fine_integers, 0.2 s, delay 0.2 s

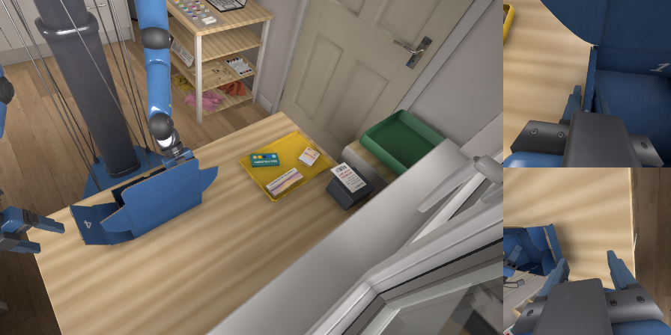R 471 -303 94, 15 46 -87, -1 -88 -47, 70. L 489 107 30, 63 10 -77, -3 -99 -14, 23. Base. Camera 953 -128 834, -41 45 -79, 60 79 14
47101,-30344,9360,-26466,640,-1966,6955,48857,10704,3010,-28408,1096,-10011,2277,0,0,0

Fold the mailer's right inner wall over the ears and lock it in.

47305,-30401,9214,-26462,649,-1932,6956,48952,10766,1371,-28136,980,-10265,2277,0,7,2
